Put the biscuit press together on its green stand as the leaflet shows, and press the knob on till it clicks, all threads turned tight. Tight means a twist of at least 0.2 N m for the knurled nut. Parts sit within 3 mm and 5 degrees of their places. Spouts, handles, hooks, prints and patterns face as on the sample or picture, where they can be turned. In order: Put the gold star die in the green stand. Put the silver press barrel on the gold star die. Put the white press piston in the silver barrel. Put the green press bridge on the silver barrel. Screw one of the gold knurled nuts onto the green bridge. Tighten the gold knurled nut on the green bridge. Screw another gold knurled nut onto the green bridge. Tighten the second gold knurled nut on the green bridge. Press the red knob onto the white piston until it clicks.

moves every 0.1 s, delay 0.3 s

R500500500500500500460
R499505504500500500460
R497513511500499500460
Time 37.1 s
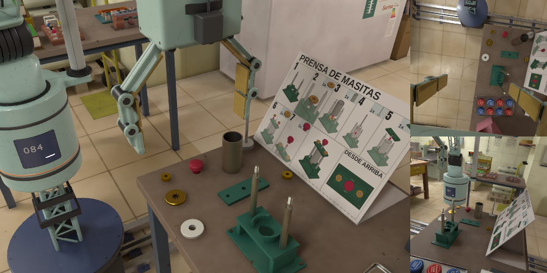C535 R497588373500600500587500550176e417468453

R494524520500499500460
R492531527500499500460
R492536531500498500460
R491539534500498500460
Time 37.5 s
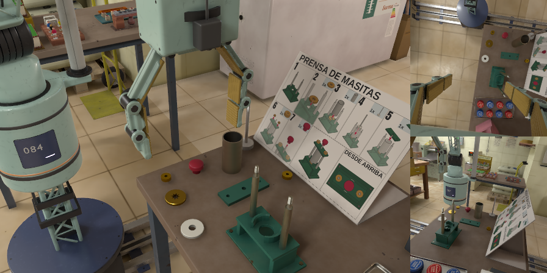C535 R496594378500600500586500551142e417467455

R490541534500498500460
R490540534500498500468
R491540534501498500500
R491539534501498500500
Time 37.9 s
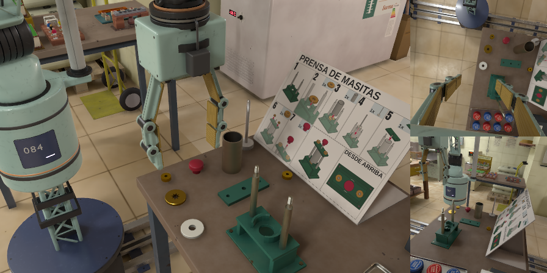C535 R492612392500600499585500553094e417465460

R491540533501498500500
R491541533501498500500
R491542531501498500500
R491543530501497500500
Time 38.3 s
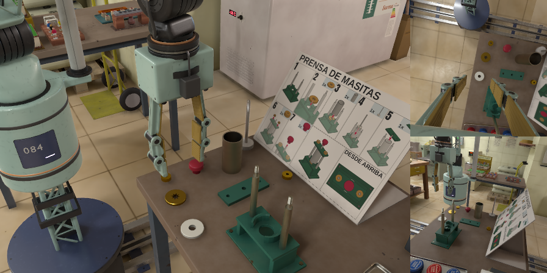C535 R488630407500600499583500556076e420465463

R492543526
R494541521501498500500
R496535516
R497530510
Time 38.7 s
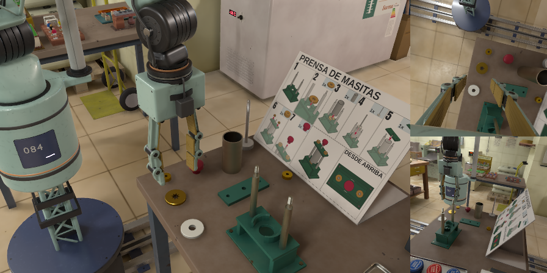C535 R484649420500600499581501559077e428469462

R498523505501499500500
R500516502
R499509501
hold
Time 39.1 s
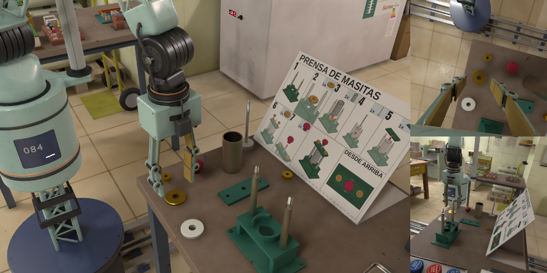C535 R483663425500600500580500560076e435476459

R500500500
hold
hold
R500504500
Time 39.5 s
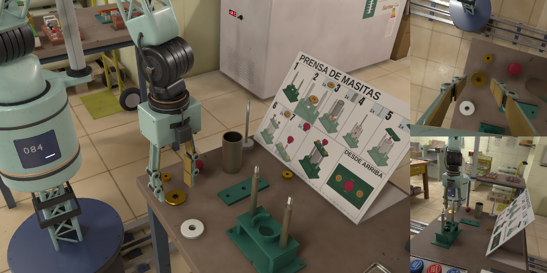C535 R483665425500600500580500560076e437477458

R500510500
R500514500
R500512500500500500472
R500507500
R500504500
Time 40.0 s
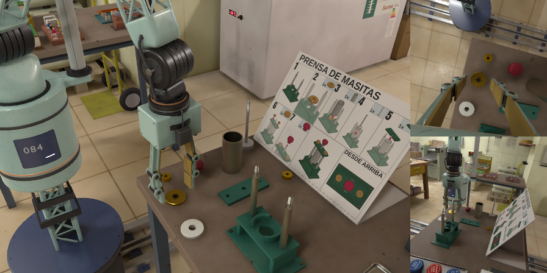C535 R483669425499600501580500560076e439479456

hold
hold
hold
hold
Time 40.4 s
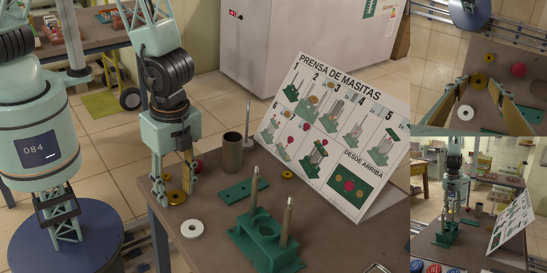C535 R483671425500600500580500560055e440481455

R500492499
R501483497
R505475489500501500500
R510473478500502500500
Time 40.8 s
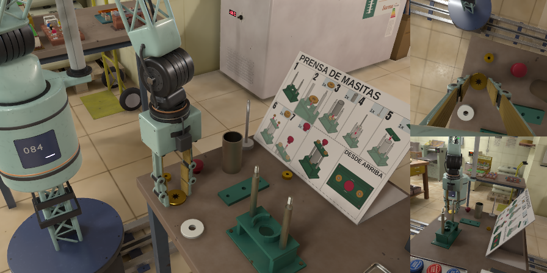C535 R483671425500600500580500560054e439480456

R514475466500502500500
R517480458500502500500
R520486454499502500500
R520490453499502499500
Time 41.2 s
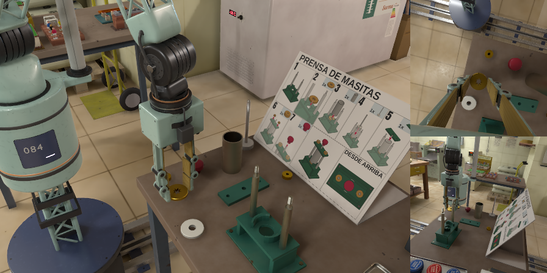C535 R485660418500600500581500559054e434476456

R521491454498502499500
R522493454498502499500
R525493456498502499500
R528493457
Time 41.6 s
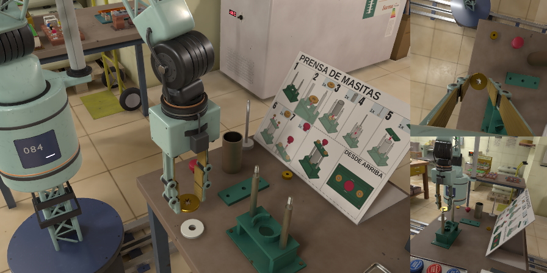C535 R494653399499600502583500556054e435482447

R534492464498502499500
R541491475
R545492493498502499500
R545493509
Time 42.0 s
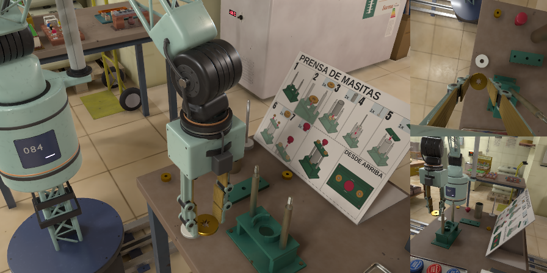C535 R505650380499600502584500554054e440491438

R540495517497502498500
R533499519
R526504516500501498500
R519507511
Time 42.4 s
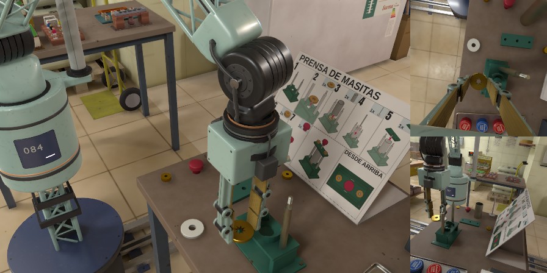C535 R524646378499600501586501552054e450498441

R511507506
R504506503
hold
R500501500
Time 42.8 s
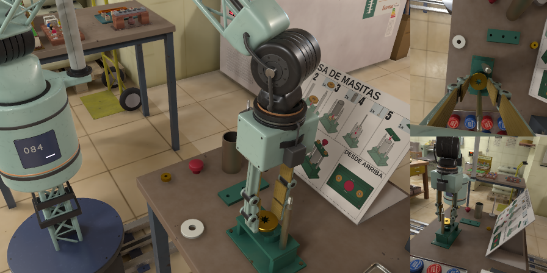C535 R535648384499600500586501550054e455501443

hold
hold
R500502500
R500505500
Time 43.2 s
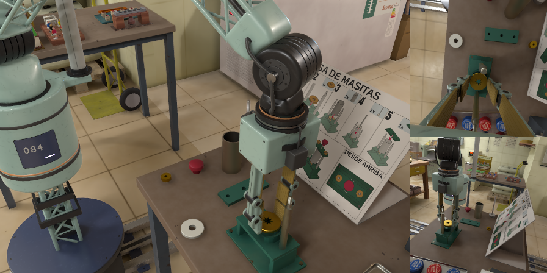C535 R535649384500600500586500550054e455501443

R500509500
R500510500
R500509500
R500508500500500500515
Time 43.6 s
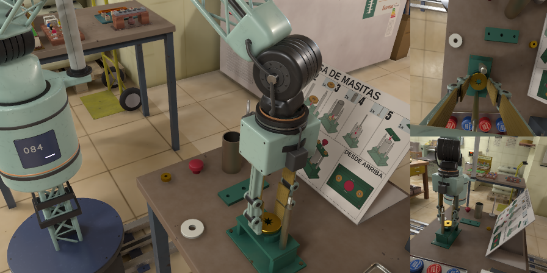C535 R535651384500600500586500550054e455502442

hold
hold
hold
hold
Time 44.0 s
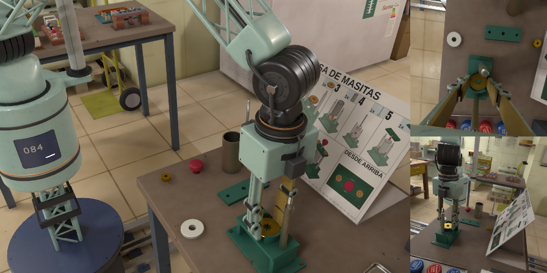C535 R535655384500600500586500550060e456504442

hold
R500489501
R498478504500500500506
R488473518
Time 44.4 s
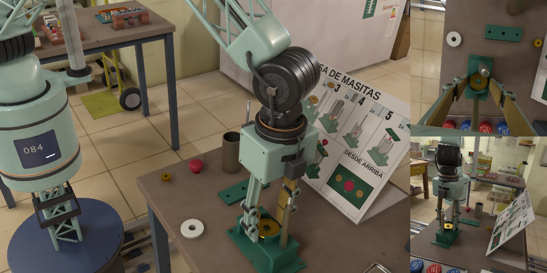C535 R535655384500600500586500550070e456504442

R479478532
R474484541
R472488544
R474491547
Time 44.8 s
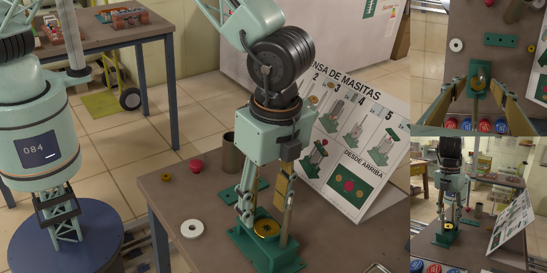C535 R530646392501600500586499550076e451493448

R477491550
R484491553
R491491554
R498492555
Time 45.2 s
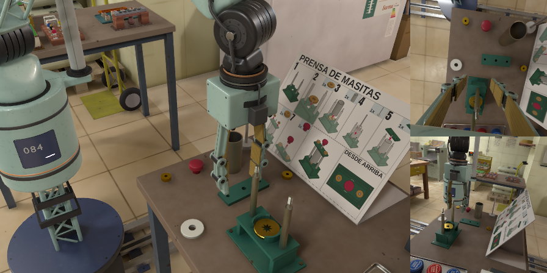C535 R519641412502600499587499550076e442479461

R504493555
R508494551
R509496546
R508500538
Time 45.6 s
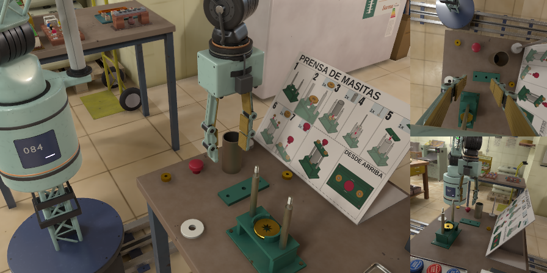C535 R517637436501600499587500550076e439472475

R507504530
R505508519
R503509510
R502505504
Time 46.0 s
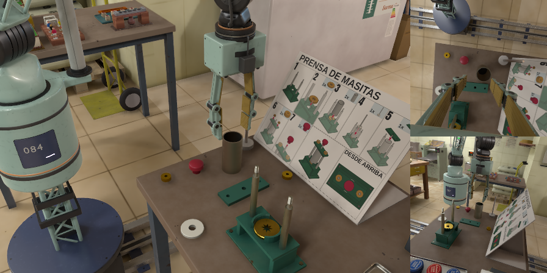C535 R520637453500600499587501550076e441470484

hold
R500500500
hold
R500502500
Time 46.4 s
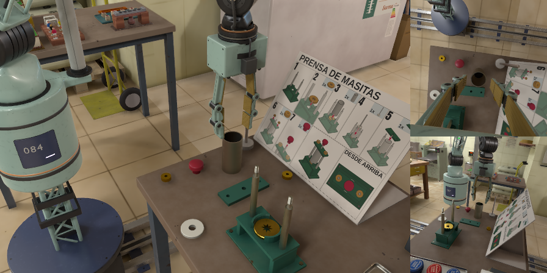C535 R521639456500600500586500550076e443471485

R500508500
R500516500
R500521500
R499520500
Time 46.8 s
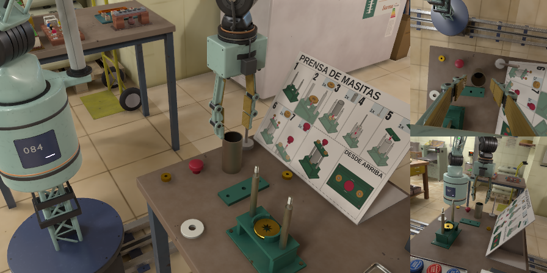C535 R521641456500600500586500550076e443472484

R499515500
R500510500499500500473
R501506500
R500503500
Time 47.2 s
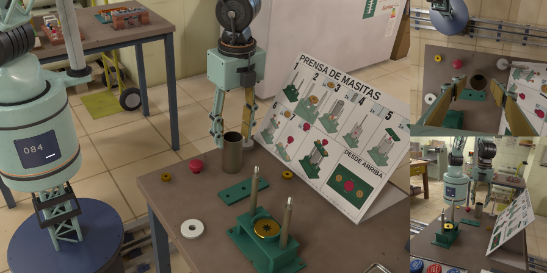C535 R521649456500600500586500550076e448476483

R500501500
hold
hold
hold
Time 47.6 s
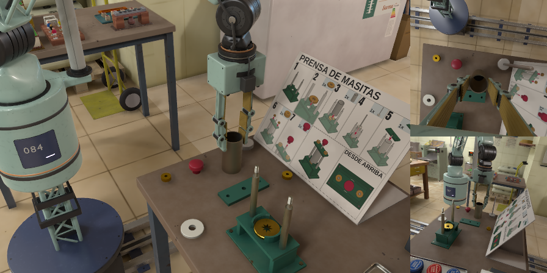C535 R521651456500600500587500550055e449477483

hold
R500491500
R501481498
R503469492
R508464485
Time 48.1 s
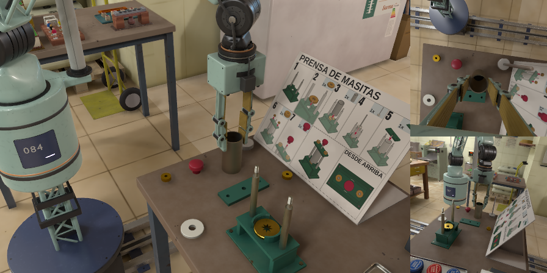C535 R521650456500600500586501550054e448476483

R513464474501500500500
R519470464
R522478457
R523484455
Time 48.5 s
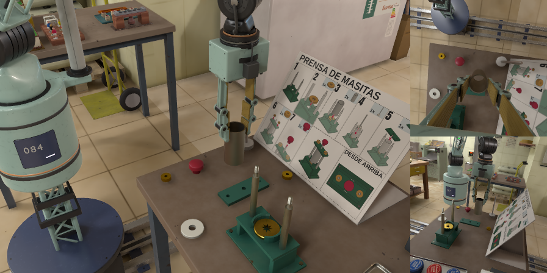C535 R523636451500600500586500550054e442472482

R524490452
R524494451
R524495451
R523495451
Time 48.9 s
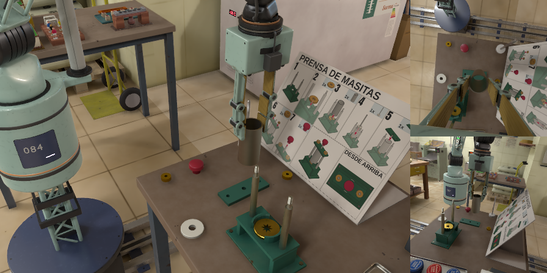C535 R533627433499600502586500550054e446478472

R520495450
R516495449
R506494449
R494495452
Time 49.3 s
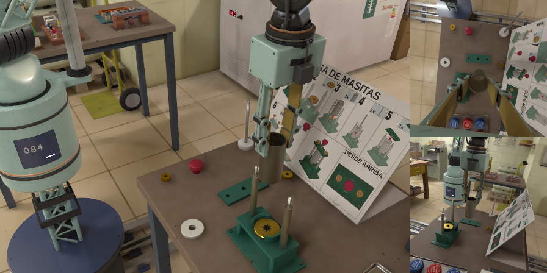C535 R543624411499600502586500550054e453488460

R481499463
R473505475
R476511486
R486516493
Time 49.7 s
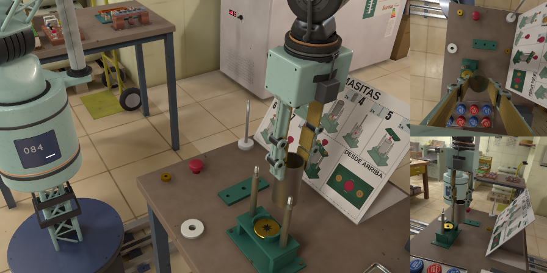C535 R544622390500600501586500550054e452494450

R494516497
R498510499
hold
R500501501
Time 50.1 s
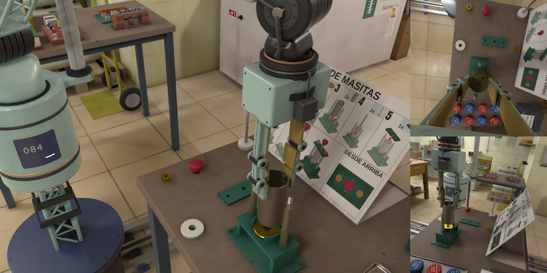C535 R535628384501600500586499550054e449492447

hold
R500500500
hold
R500503500
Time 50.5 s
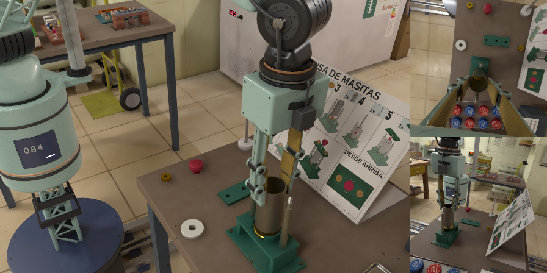C535 R535629385500600500586500550054e449493447

R500506501
R500507501
R500505500
R500504500
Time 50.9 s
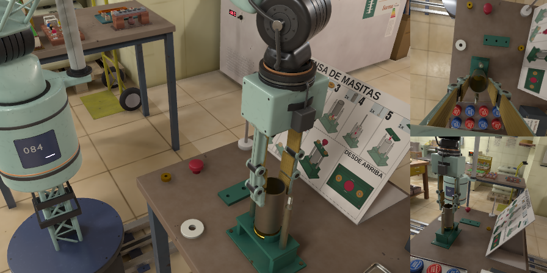C535 R535631385500600500586500550054e450493447

R500505500500500500515
hold
hold
hold
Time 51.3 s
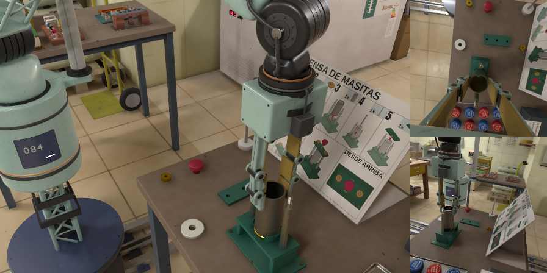C535 R535633385500600500586500550056e450494446

R500500500
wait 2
R500489500
R500476501500500500460
R499464505
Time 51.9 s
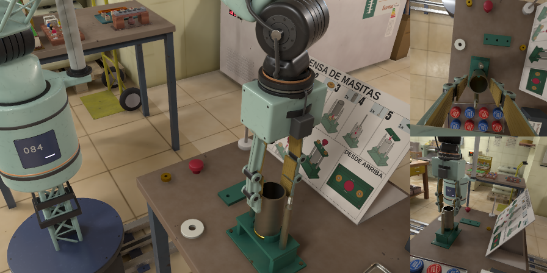C535 R535633385500600500586500550070e450494447

R500460511
R500462526
R499470540
R500482549
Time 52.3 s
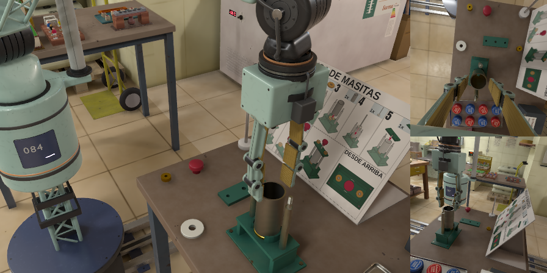C535 R535622386501600500586500550054e446488451

R500491552
R500499553
R499502554
R499504553
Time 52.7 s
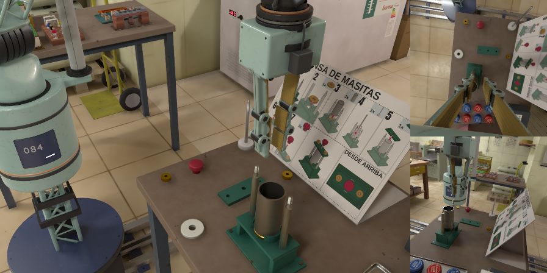C535 R535611404501600499586500550030e442478464

R499505553
R500506554
R500506554
R500505553
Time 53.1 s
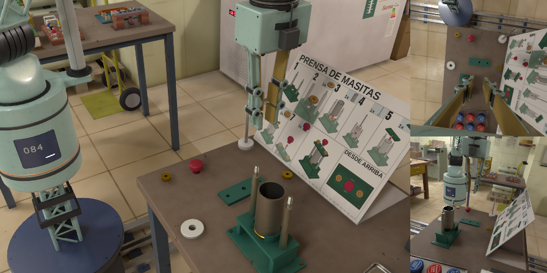C535 R534612427501600498587500550030e440472476

R499505553
R499507553
R499509552
R500511547
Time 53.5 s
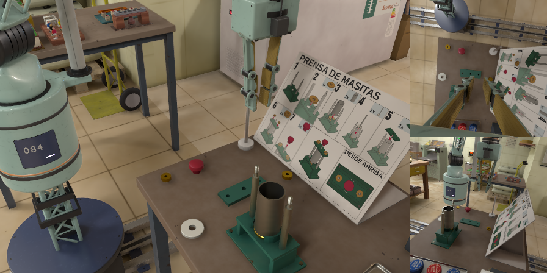C535 R534614451500600498587500550030e439468488

R500513541
R500515532
R500516524
R500515513
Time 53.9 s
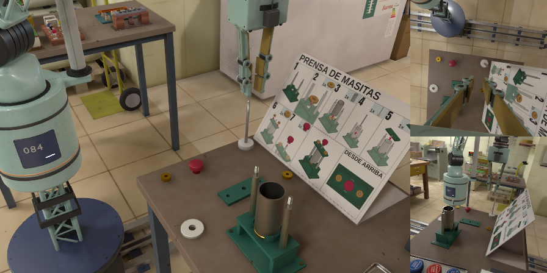C535 R534618473500600498587501550030e439466498

R500512505
R500506501
hold
hold
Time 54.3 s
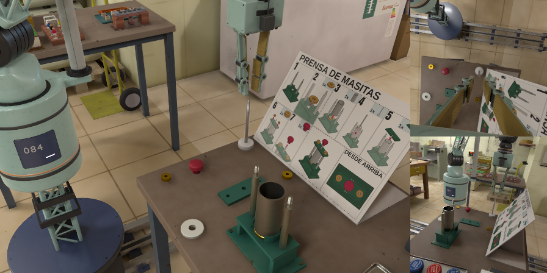C535 R534625482500600499586501550030e442468500

hold
R500509500
R499518500
R500522500
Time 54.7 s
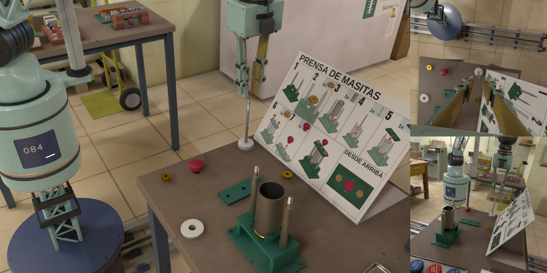C535 R534626482500600500586500550030e442468500

R500519500
R500514500
R500510500500500500470
R500506501
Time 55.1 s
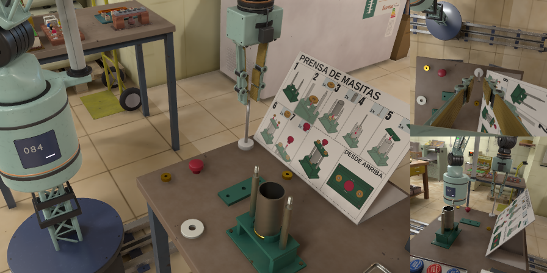C535 R533633482500600500586500550030e447471499

R500504500
hold
R500500500
hold
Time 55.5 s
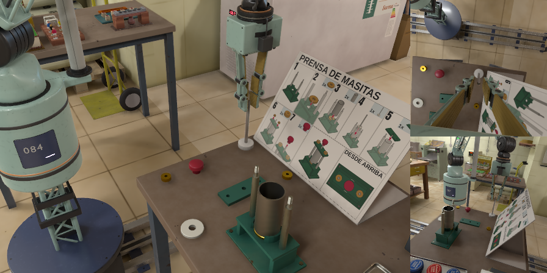C535 R534637482500600500586500550014e448473499

hold
hold
hold
R500491499
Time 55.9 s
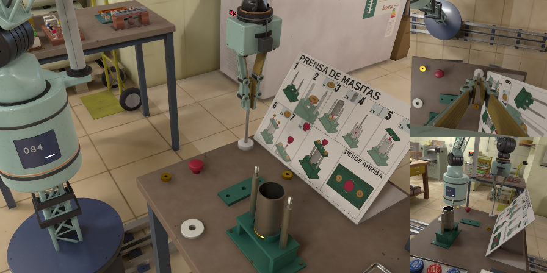C535 R534637482500600500586500550008e449473499

R500481497
R500470489
R501464478
R500462468
